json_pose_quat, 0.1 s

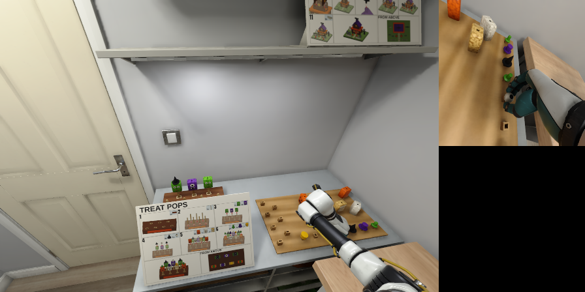R 242 -654 41, 0 0 -100, -61 -79 0, 21, tips 15 25 125, 24 62 126, 7 61 126, -10 40 66, -21 40 60. Base. Head -23 33. Camera 71 -42 759, 77 -33 -54, -40 -92 0
{"arm": {"position": [0.242, -0.654, 0.041], "rotation": [0.001, 0.947, -0.322, 0.000], "gripper": 0.021, "thumb": [0.015, 0.025, 0.125], "index": [0.024, 0.062, 0.126], "middle": [0.007, 0.061, 0.126], "ring": [-0.010, 0.040, 0.066], "little": [-0.021, 0.040, 0.060]}, "base": [0.000, 0.000, 0.000], "head": [-0.409, 0.574]}

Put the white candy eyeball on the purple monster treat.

{"arm": {"position": [0.243, -0.654, 0.040], "gripper": 0.006, "thumb": [0.015, 0.030, 0.124], "index": [0.024, 0.058, 0.125], "middle": [0.007, 0.061, 0.125], "ring": [-0.010, 0.040, 0.065], "little": [-0.021, 0.040, 0.059]}}
